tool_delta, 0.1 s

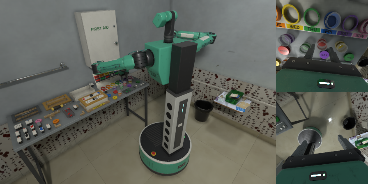R 367 530 1669, 0 100 0, 87 0 49, 110. L -182 784 1528, 1 100 0, 77 0 63, 50. Base. Camera 1605, -2 53 85, 100 3 0

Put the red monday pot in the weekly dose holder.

R500500500 L500501522 B500500500
